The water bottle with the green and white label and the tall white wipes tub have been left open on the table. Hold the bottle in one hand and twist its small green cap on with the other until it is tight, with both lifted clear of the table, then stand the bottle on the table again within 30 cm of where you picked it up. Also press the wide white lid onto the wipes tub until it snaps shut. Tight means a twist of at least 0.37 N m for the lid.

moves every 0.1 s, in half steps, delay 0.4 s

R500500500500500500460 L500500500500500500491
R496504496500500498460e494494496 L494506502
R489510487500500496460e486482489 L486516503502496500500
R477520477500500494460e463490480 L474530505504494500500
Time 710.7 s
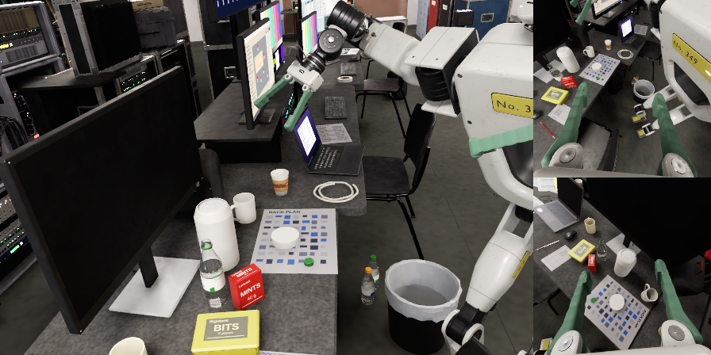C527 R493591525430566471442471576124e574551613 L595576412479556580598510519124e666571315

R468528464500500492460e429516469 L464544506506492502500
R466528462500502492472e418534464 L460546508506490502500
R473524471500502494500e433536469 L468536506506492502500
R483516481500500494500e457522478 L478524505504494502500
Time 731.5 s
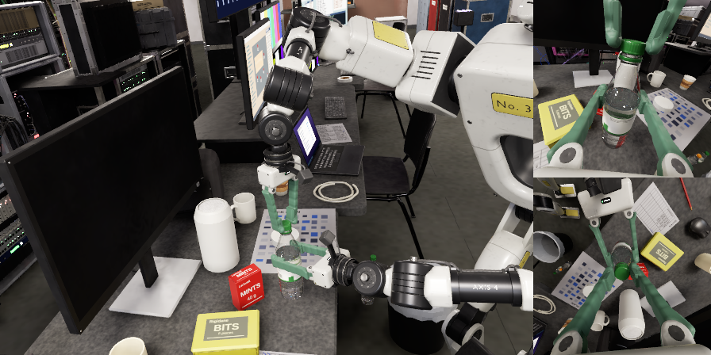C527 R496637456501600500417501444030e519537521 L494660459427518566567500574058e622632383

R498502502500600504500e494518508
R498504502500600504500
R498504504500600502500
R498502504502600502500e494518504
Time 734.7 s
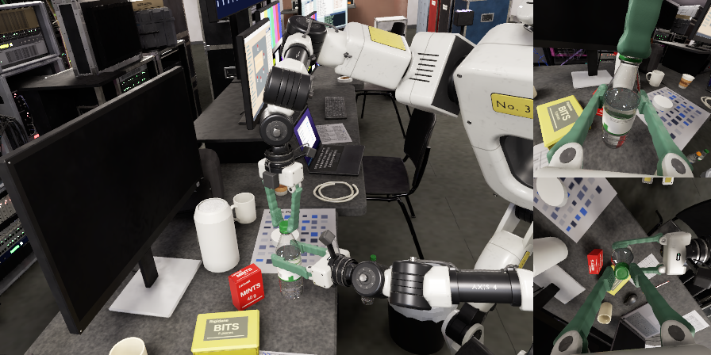C527 R497638456500600500575500433029e518541523 L494659459428517567568501573058e621632382

R500498498500500500540
R502500500500500500540
R502500500500500500531
hold
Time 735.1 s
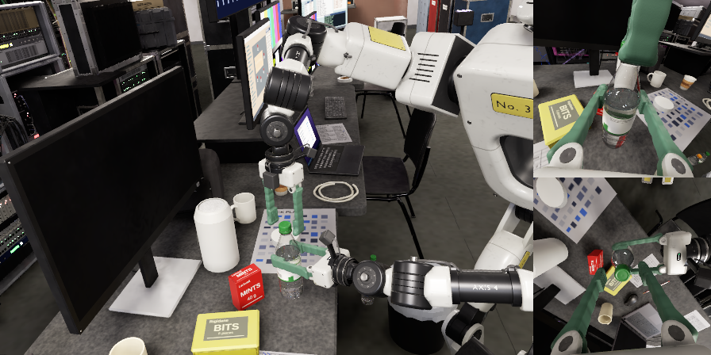C527 R497638457500600500574500433078e518541523 L494659459427517566567500574058e622633382

hold
hold
hold
R500496500
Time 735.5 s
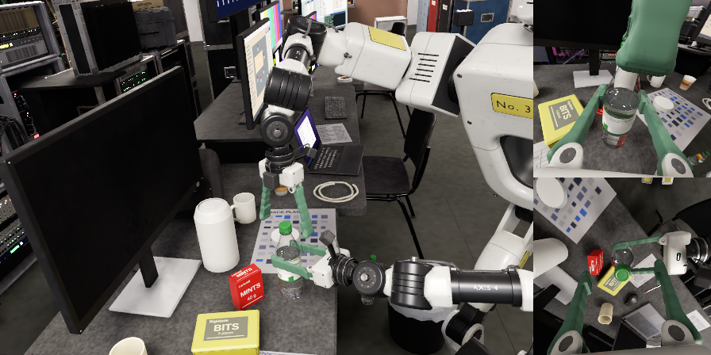C527 R497638457500600500574500433124e518541523 L494660459427517566567500574058e622633382

R500482500e508478496
R500468506500498500500e516458499
R503452524502492500500
R504448546504484502500e523450531
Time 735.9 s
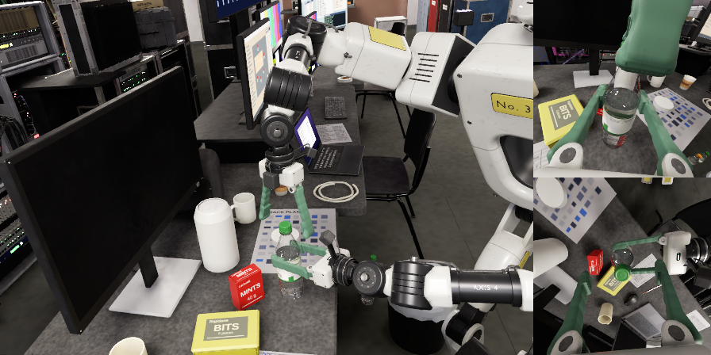C527 R497638457500600500574500433124e518541523 L494660459427517566567500574058e622633382

R502464576506474502500e524454553
R503486598508466502500
R505500608510462502500
R505506608510462504500e523478573 L500500502
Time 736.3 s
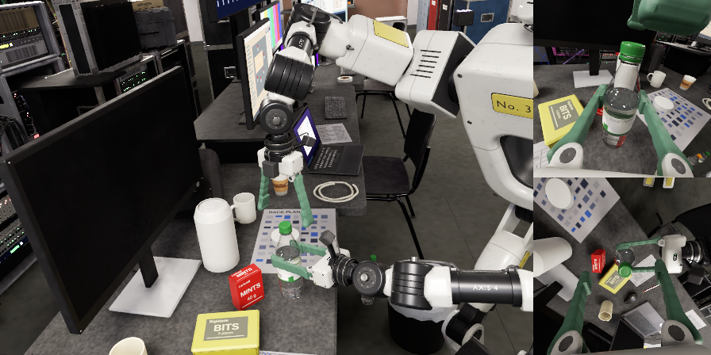C527 R497629461499600501578501437124e522532526 L494660459427517566567500574058e622633382

R503508606510462504500 L500510500
R505510602510464502500e527482567 L502520500
R505520598510464502500e525490559 L502536500
R506528590510462502500 L500544500
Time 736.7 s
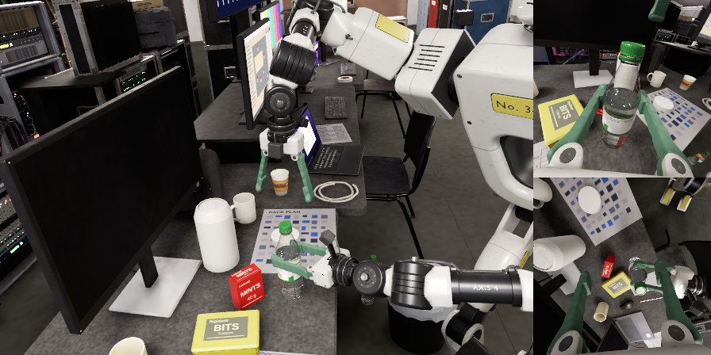C527 R498628483496600506592507460124e526526543 L494660459427517566567500574058e622633382

R506542582512462503500e514504543 L500548500
R507552574512464501500e509504528 L500544500
R509562564512464501500 L500540500
R511572559512464501500 L500538498
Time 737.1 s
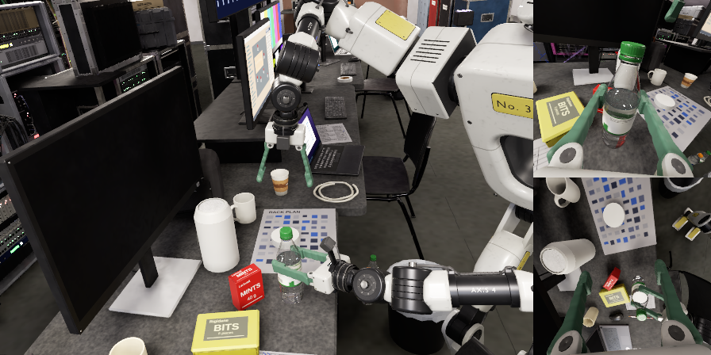C527 R499632504491599511599510488124e531525557 L494667459427517566567500574058e622634385

R512584553512464501500 L500532500
R510592547512462501500 L500520502
R508596544514462501500 L500508498
R506596540514464501500
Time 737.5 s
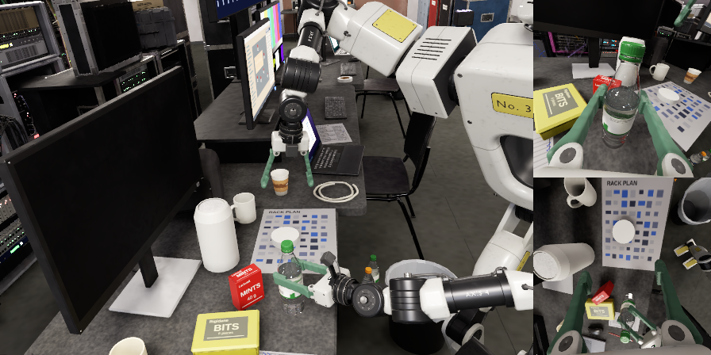C527 R501646519487598516598510516124e532529563 L494676459427517566567500574058e621634391

R500596538512464501500 L500502498
R494594534512464499500
R491586530510468498500
R487572523510474498500
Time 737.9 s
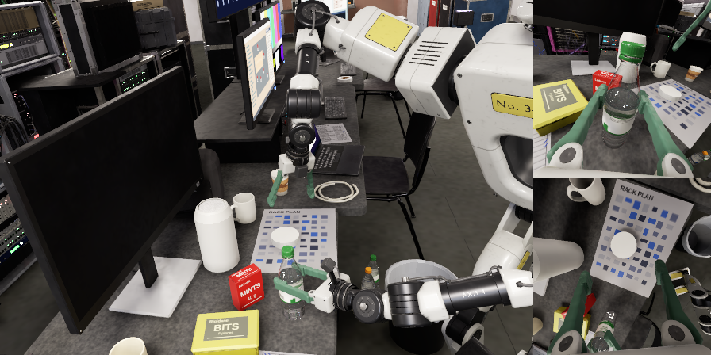C527 R503666528482596522590507543124e526539561 L494678459427517566567500574058e620634393

R489552518506480500500
R492532510504488500500
R496516504502494500500
hold
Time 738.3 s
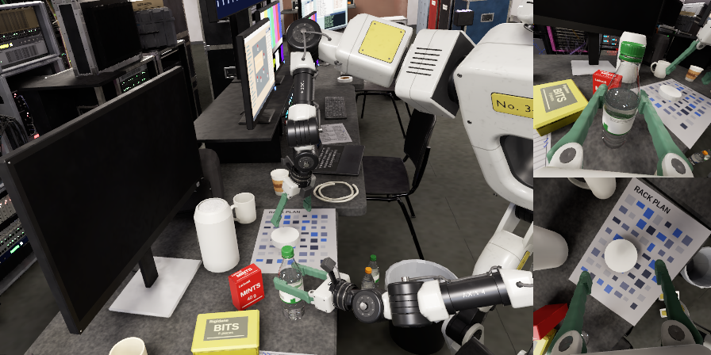C527 R501685535478594525577501563124e520549556 L494678459427517566567500574058e620634392

hold
hold
hold
R496512502 L500502500498500498540
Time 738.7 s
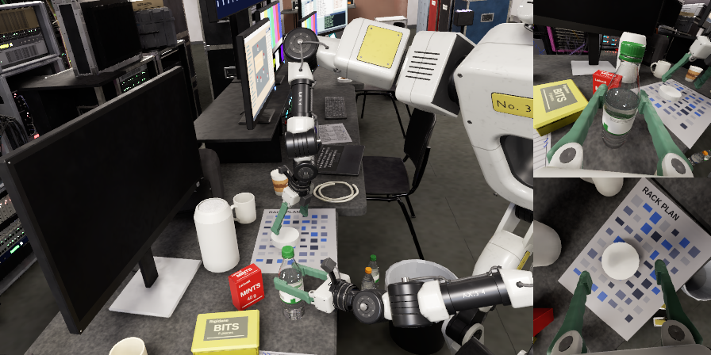C527 R500689536477594526573499568124e519552554 L494678459427517566567500574058e620634392

R492524506 L500502498498500498540
R488538509 L500502498500500498540
R485548511 L502498498500500500540
R485554511 L510498492500500500537
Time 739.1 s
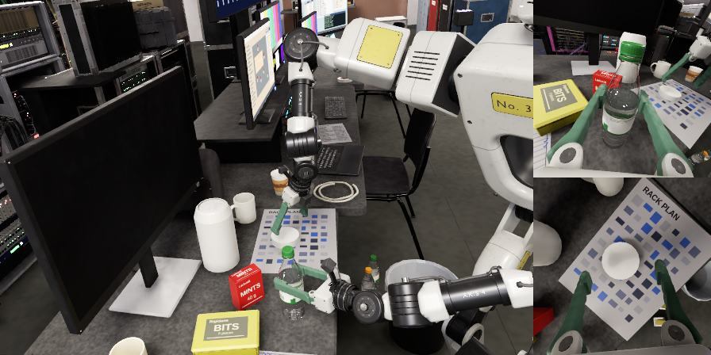C527 R499690536477594526573500568124e519553554 L494678459427517566567500574058e620634392

R485552511 L521496481
R488542509 L538490466
R490530506 L552486454
R496516502 L567478441
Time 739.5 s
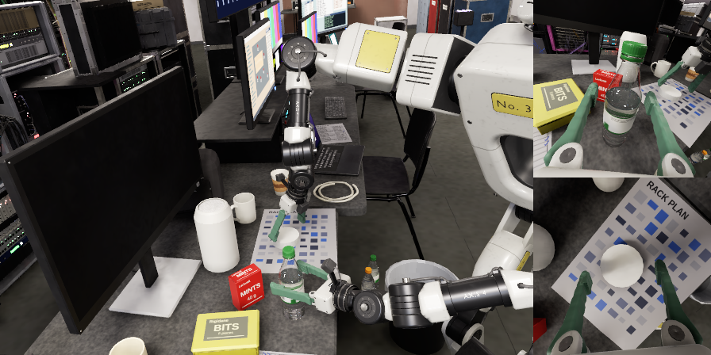C527 R496700539477594526573499568124e517560552 L495678458427517566567500574107e621635391

L573466437
L569450439
L559434447
L544428460
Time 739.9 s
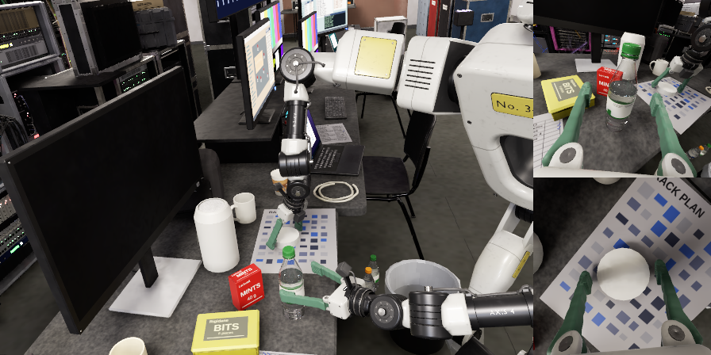C527 R494707540477594526573499568124e516565550 L505675449427518566567500575116e633640375

L533432472
L521446481
L513464487
L506482494
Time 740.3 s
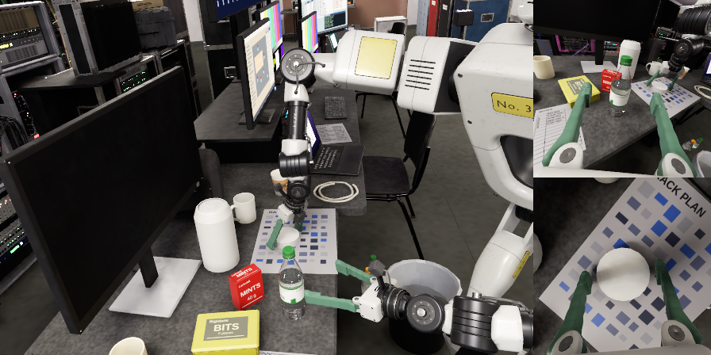C527 R494706540477594526573500568124e516565551 L518663437426518565566500575116e646641358

hold
hold
hold
R500500500500500500460
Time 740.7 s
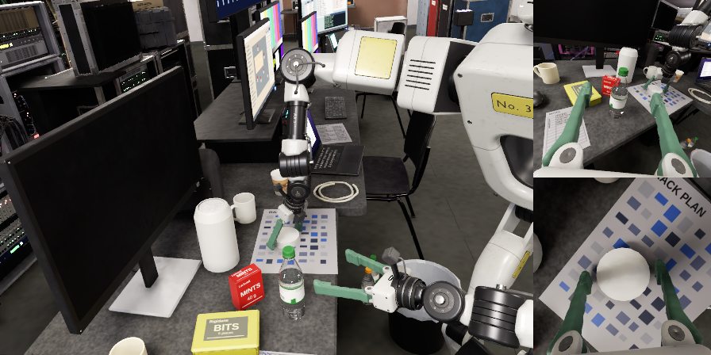C527 R494707540477594526573500568124e516565551 L521655434427518566567500574116e648638353

R500500500500500500460
R500500500500500500460
R500500500500500500460
R500500500500500500460
R500500500500500500460
R500500500500500500490
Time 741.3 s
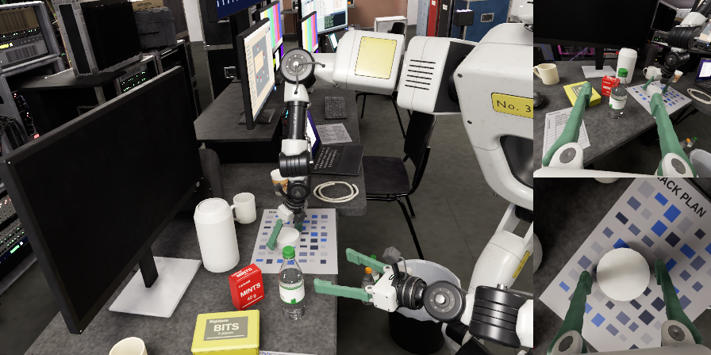C527 R494707540477594526573500568116e516565551 L521655434427517566567500574116e648638353

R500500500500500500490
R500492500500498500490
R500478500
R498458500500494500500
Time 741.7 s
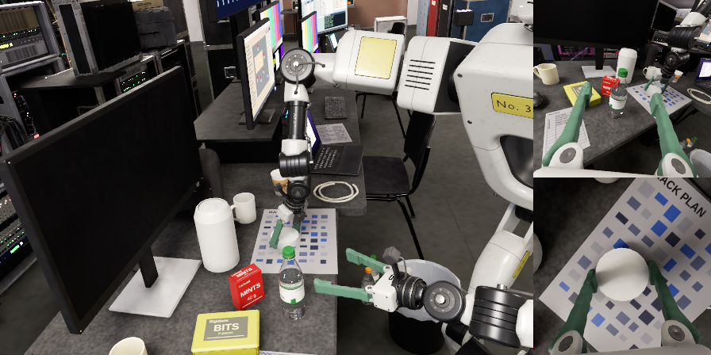C527 R494707540477594526573500568096e516565551 L521655434427517566567500574116e648638353

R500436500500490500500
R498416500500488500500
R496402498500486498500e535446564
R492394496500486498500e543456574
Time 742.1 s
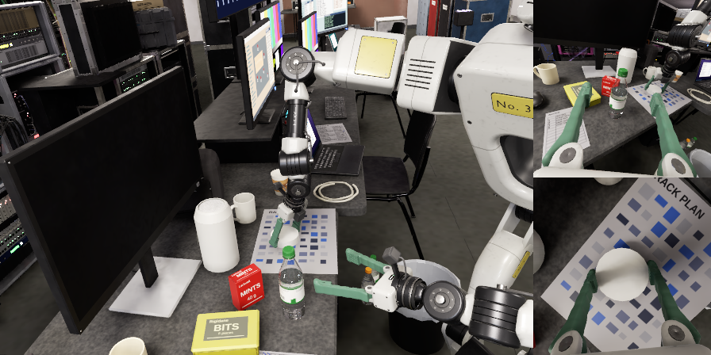C527 R494703540476594525572500569096e517561553 L521655434427517566567500574116e648638353

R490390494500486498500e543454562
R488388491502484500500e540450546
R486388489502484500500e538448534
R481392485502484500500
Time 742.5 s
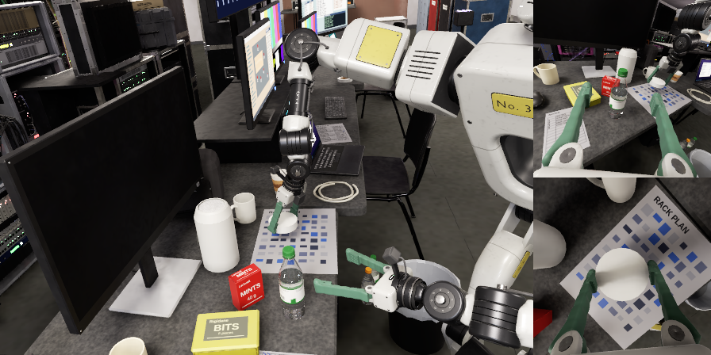C527 R494685539474594522565500576098e525550567 L521655434427517566567500574116e648638353

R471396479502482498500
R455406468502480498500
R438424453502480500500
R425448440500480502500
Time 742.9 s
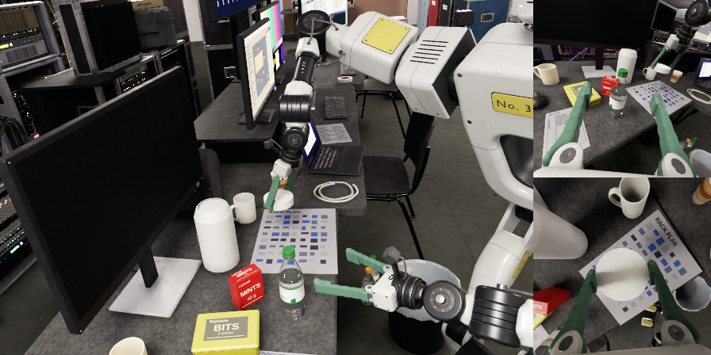C527 R491661537472594518556501583098e534540576 L521655434427517566567500574116e648639353

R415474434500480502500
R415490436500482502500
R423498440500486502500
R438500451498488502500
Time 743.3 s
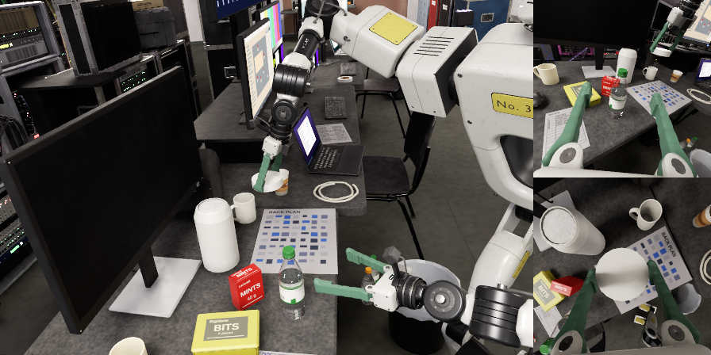C527 R481643529470594515543500590096e534530569 L521655435427517566567500574116e648639353

R458502466498492502500
R475502481500494502500
R488500491500498502500
hold
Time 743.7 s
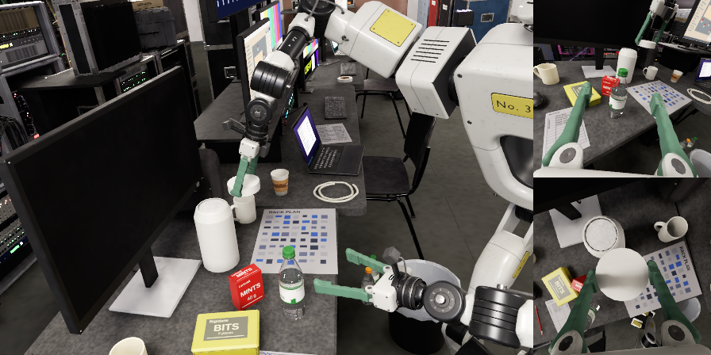C527 R464641516468594511532499595096e528529554 L521655434427517566567500574116e648639353

hold
hold
hold
hold
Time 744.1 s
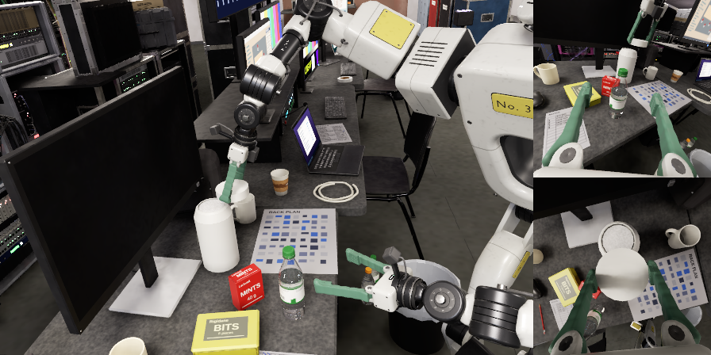C527 R459641512467594510529500596096e527529551 L521655434427517566567500574116e648639353

R490502504
R476502509
R455504514
R441508517
R433510519
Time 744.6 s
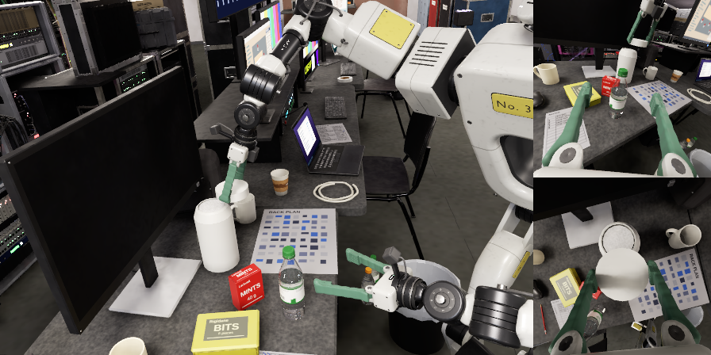C527 R459641512467594510529500596096e527530551 L521655434427517566567500574116e648638353

R437514517
R457524512
R480536507
R494534502
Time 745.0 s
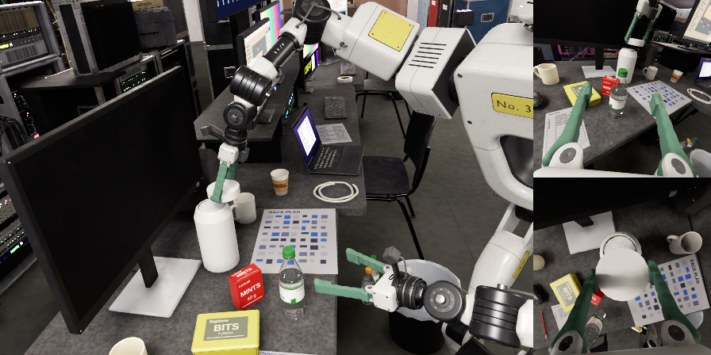C527 R449642515467594510529500596096e524533547 L521655434427517566567500574116e648639353

R498526500
R500520500
R500518500
R498520502
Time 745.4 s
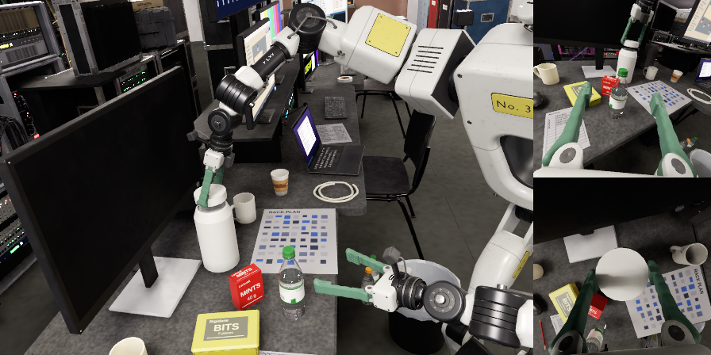C527 R441648518467594510529500596096e521538544 L521655434427517566567500574116e648639353

R498526504
R496532504
R496538504
hold
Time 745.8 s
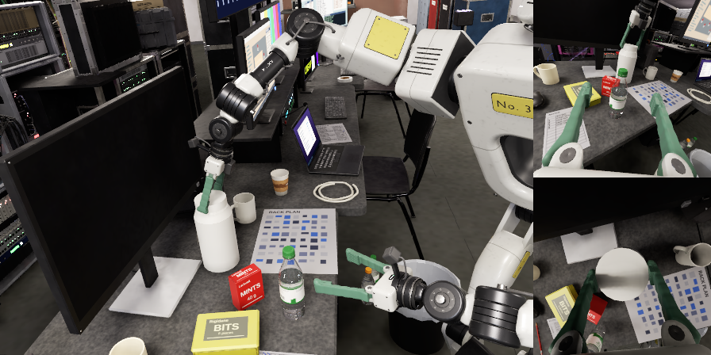C527 R440651517466594510529500596096e520540544 L522654434427517566567500574116e648638353

R496540504
hold
R496538504
R496530504
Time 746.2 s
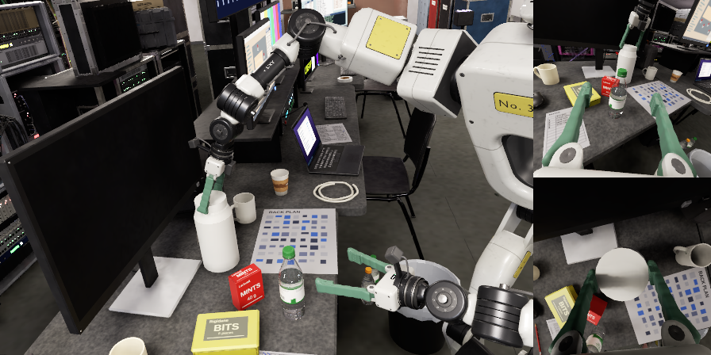C527 R440652517466593510529500596096e520540543 L522654434427517566567500574116e648638353

R498520504
R500508504
R502496502
R502486502
R502478502
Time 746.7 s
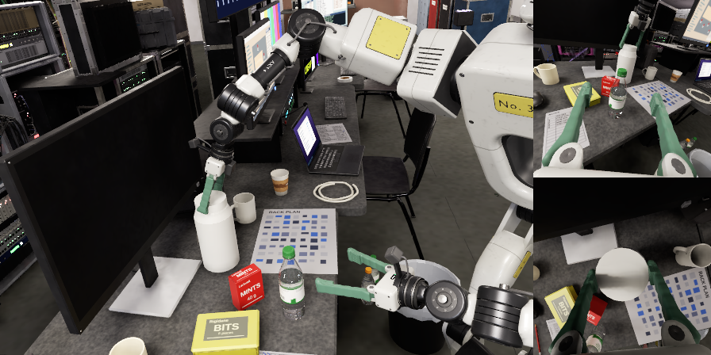C527 R440652517466593510529500596096e520540543 L522654434427517566567500574116e648639353

R502480500
hold
hold
R498496498
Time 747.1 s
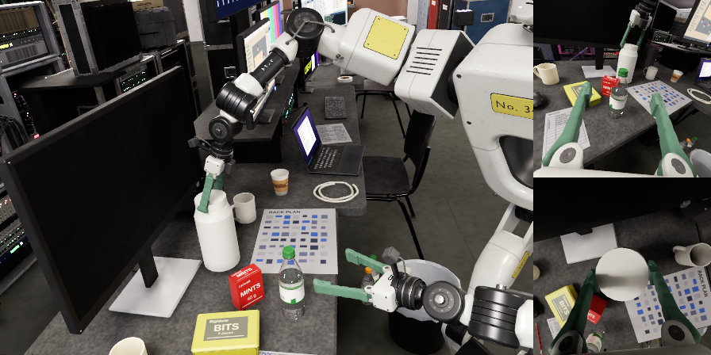C527 R440650518467594510529500596096e521538544 L521655434427517566567500574116e648639353

hold
hold
hold
R502498500
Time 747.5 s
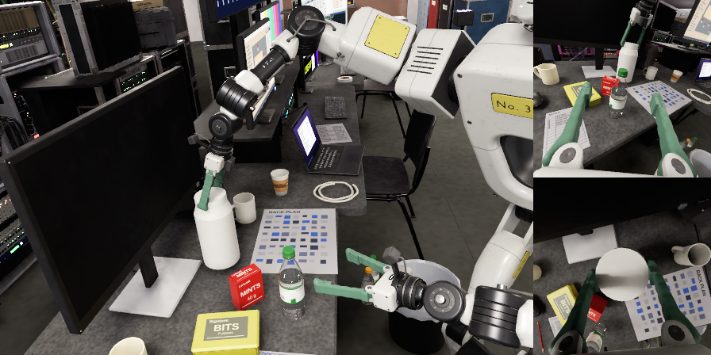C527 R440649518467594510529500596096e521538544 L521655434427517566567500574116e648638353

L500500500
R500502500
R500506500
R502510500
R502512500
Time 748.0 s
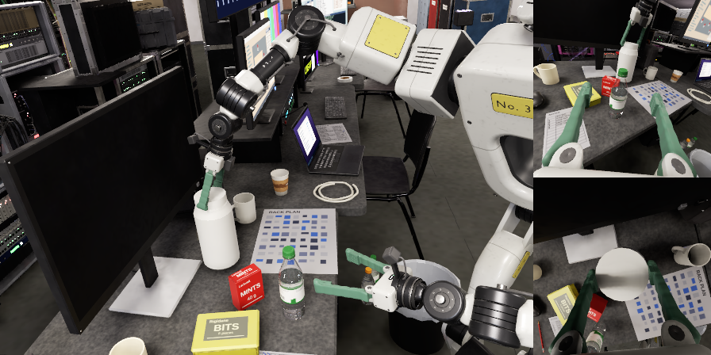C527 R441649518467594510529500596096e521538544 L521655434427517566567500574116e648638353

R502508500
hold
hold
R500502500500500500528
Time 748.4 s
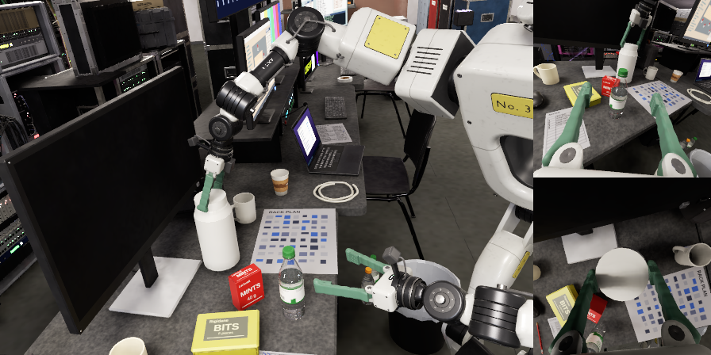C527 R441651518467594510529500596096e521539544 L521655434427517566567500574116e648638353

hold
hold
hold
hold
hold
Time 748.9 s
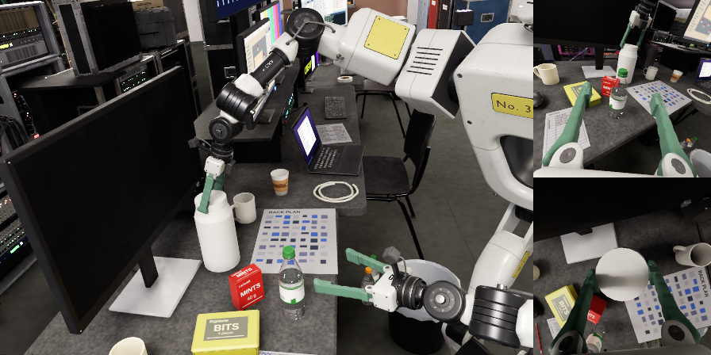C527 R441651517467594510529500596100e520539544 L521654434427517566567500574116e648638353

R502496500
R506488498
R510476498
R516458495
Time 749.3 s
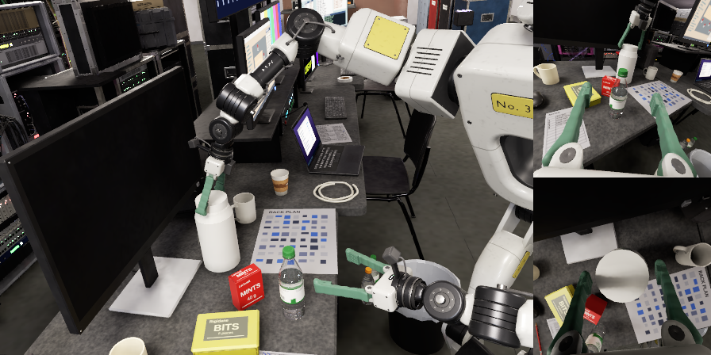C527 R441652518467594510529500596124e520539544 L521655434427517566567500574116e648638353

R526444491
R547436486e525460527
R565438481
R577448478
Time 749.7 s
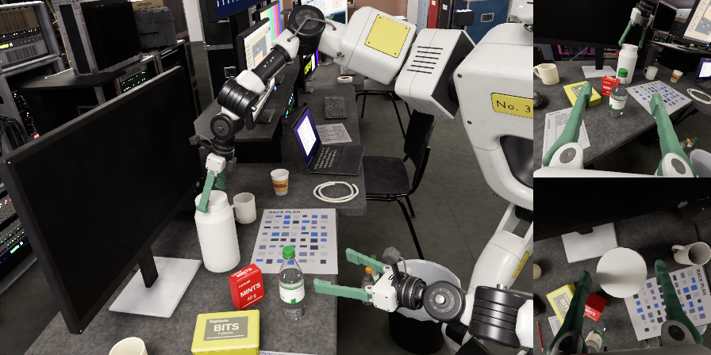C527 R443647517466594510529500596124e522536546 L521655434427517566567500574116e648638353

R581462476
R575472478
R563478483
R545484488
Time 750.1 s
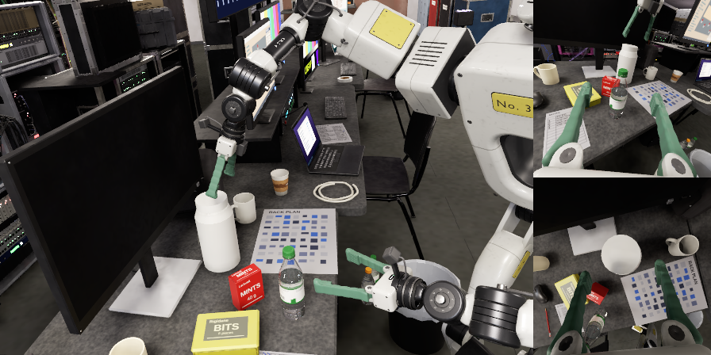C527 R455634513466594510529501596124e528527552 L521655434427517566567500574116e648638353

R528490491
R514496495
hold
hold
